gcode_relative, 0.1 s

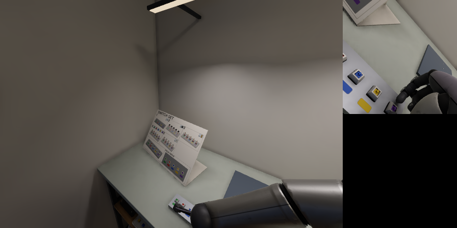R 440 -100 20, 4 5 -100, 81 -59 0, 9, tips 15 22 91, 15 51 92, 6 37 56, -8 35 51. Base. Camera 143 5 562, 93 7 -36, 7 -100 0

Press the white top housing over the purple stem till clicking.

G91 G1 X0.1 Y-0.1 Z1.0 A0.0 B0.0 C-3.5 S13.6
M100 (thumb) 0.0 1.0 0.0
M100 (middle) 0.0 0.0 1.2
M100 (ring) 0.0 -0.5 1.2
